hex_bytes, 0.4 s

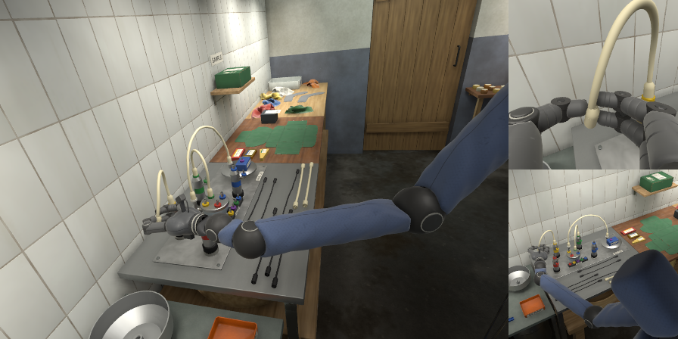R -369 501 699, -85 15 50, 52 20 83, 8, tips 0 -18 158, 15 10 157, -15 15 159. Base. Camera 701, -5 47 88, 99 12 0

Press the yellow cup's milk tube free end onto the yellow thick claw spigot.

91AC2F6A364378A6E0FFF800800800800800800800800800800800800
